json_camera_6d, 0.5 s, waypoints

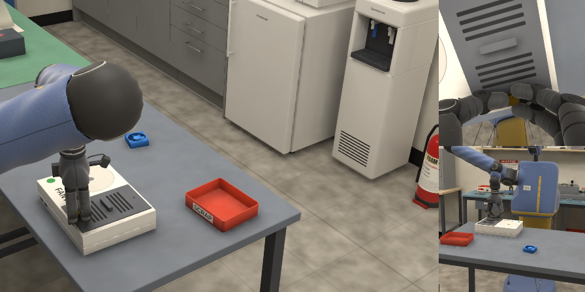R -345 169 1553, -5 86 51, 30 50 -81, 3, tips 0 -16 158, 15 8 159, -15 10 160. Camera 1020, 5 -86 -51
{"arm": {"position": [-0.345, 0.169, 1.553], "rotation": [0.953, -0.111, 0.282, 0.299, 0.497, -0.815], "gripper": 0.003, "thumb": [0.000, -0.016, 0.158], "index": [0.015, 0.008, 0.159], "middle": [-0.015, 0.010, 0.160]}}

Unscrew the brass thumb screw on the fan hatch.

{"arm": {"position": [-0.347, 0.169, 1.552], "rotation": [0.313, -0.467, 0.827, 0.949, 0.197, -0.247], "gripper": 0.000, "thumb": [0.000, -0.009, 0.155], "index": [0.015, 0.005, 0.157], "middle": [-0.015, 0.004, 0.157]}}
